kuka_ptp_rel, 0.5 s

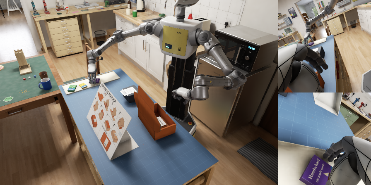R joints 2 69 -11 93 92 -50 -38, 526 -562 23, 2 2 -100, 81 59 3, 85, tips 10 1 134, 25 102 136, 7 101 135, -11 104 132. L joints 34 58 -21 100 120 -92 -53, 518 277 172, -27 -22 -94, 10 96 -26, 58, tips 13 -14 134, 25 -88 135, 7 -88 135, -11 -44 71. Torso joints 804. Base. Camera 1521 670 992, -65 -48 -59, -59 81 -1

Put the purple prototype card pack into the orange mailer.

R: PTP_REL {A1 0.27, A2 -0.34, A3 -0.25, A4 -0.48, A5 -0.10, A6 0.01, A7 -0.32}
R: GRIP(46.3)
R: SET_thumb({thumb_x 1.8, thumb_y 10.3, thumb_z 0.1})
R: SET_index({index_x -0.1, index_y -10.5, index_z 0.0})
R: SET_middle({middle_x -0.1, middle_y -11.1, middle_z 0.0})
R: SET_ring({ring_x 0.1, ring_y -12.0, ring_z 0.0})
L: GRIP(58.4)
